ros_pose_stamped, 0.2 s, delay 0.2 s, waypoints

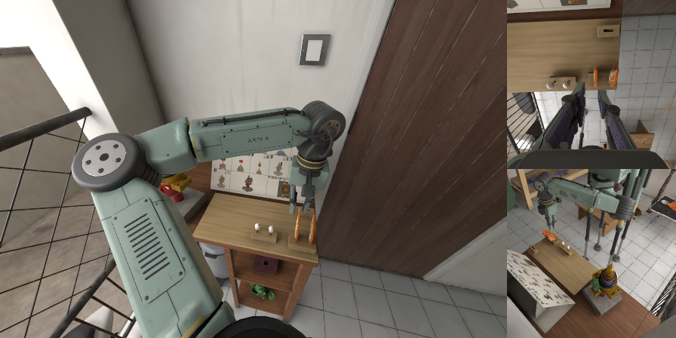R 585 -94 178, 0 1 -100, -17 -98 -1, 21. Camera 243 7 567, 79 7 -61, 8 -100 0
pose: {position: {x: 0.5851, y: -0.0940, z: 0.1781}, orientation: {x: -0.996, y: 0.087, z: -0.002, w: 0.004}}
gripper: {position: 0.0208}

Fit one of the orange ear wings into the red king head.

pose: {position: {x: 0.5808, y: -0.1029, z: 0.1412}, orientation: {x: -0.998, y: 0.066, z: -0.002, w: 0.000}}
gripper: {position: 0.0216}
